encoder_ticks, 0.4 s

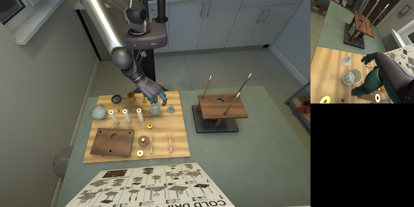R joints 40 49 50 101 -4 26 -64, 550 75 129, 0 0 -100, 50 87 0, 87, tips 15 -4 124, 24 98 126, 7 97 125, -10 40 66, -21 39 60. Torso joints 763. Base. Camera 955 91 662, -58 -2 -82, 4 100 -5
2508,2609,2620,3196,2001,2347,1317,87,15,-4,124,24,98,126,7,97,125,-10,40,66,-21,39,60,763,0,0,2048

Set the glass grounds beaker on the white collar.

2503,2616,2615,3196,1998,2338,1316,87,15,-4,124,24,98,125,7,97,125,-10,40,66,-21,39,60,763,0,0,2048
